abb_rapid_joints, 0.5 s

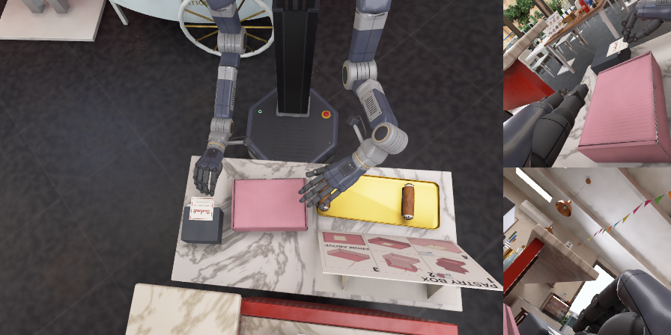R joints -30 0 33 66 2 35 -2, 583 -229 98, 90 -7 -44, 43 -4 90, 0, tips 15 40 125, 21 51 125, 4 51 125, -12 51 122, -27 53 109. L joints 3 27 7 83 39 -86 -59, 547 137 151, 12 -16 -98, -57 80 -20, 30, tips 56 -104 74, 27 -144 97, 5 -153 102, -18 -145 98, -40 -123 85. Torso joints 708. Base. Camera 866 39 1195, -32 -12 -94, -10 99 -10
T_ROB_R: MoveAbsJ [-29.9,0.5,33.5,66.2,1.6,34.7,-1.7], vmax, fine, tool0;
T_ROB_R: g_MoveTo 0.0;
T_ROB_R: Set_thumb [14.9,40.0,124.9];
T_ROB_R: Set_index [21.1,51.1,125.5];
T_ROB_R: Set_middle [3.8,50.7,125.0];
T_ROB_R: Set_ring [-12.4,51.1,121.7];
T_ROB_R: Set_little [-27.4,52.8,109.4];
T_ROB_L: MoveAbsJ [3.3,26.9,7.5,83.5,39.4,-86.3,-59.3], vmax, fine, tool0;
T_ROB_L: g_MoveTo 29.5;
T_ROB_L: Set_thumb [55.8,-104.0,74.2];
T_ROB_L: Set_index [26.7,-143.8,96.6];
T_ROB_L: Set_middle [4.6,-153.2,101.9];
T_ROB_L: Set_ring [-18.1,-144.7,97.8];
T_ROB_L: Set_little [-40.0,-122.8,85.3];
Set_torso [707.6];
Set_base [0.0,0.0,0.0];

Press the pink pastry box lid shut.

T_ROB_R: MoveAbsJ [-29.8,0.2,33.4,66.4,1.7,34.7,-1.6], vmax, fine, tool0;
T_ROB_R: g_MoveTo 0.5;
T_ROB_R: Set_thumb [14.9,44.4,122.8];
T_ROB_R: Set_index [20.8,48.6,124.5];
T_ROB_R: Set_middle [3.8,49.5,125.0];
T_ROB_R: Set_ring [-12.4,51.0,121.7];
T_ROB_R: Set_little [-27.3,52.8,109.4];
T_ROB_L: g_MoveTo 29.4;
T_ROB_L: Set_thumb [55.8,-104.3,74.3];
T_ROB_L: Set_index [27.4,-144.5,96.0];
T_ROB_L: Set_middle [3.9,-153.7,101.4];
Set_base [-0.2,0.0,0.0];
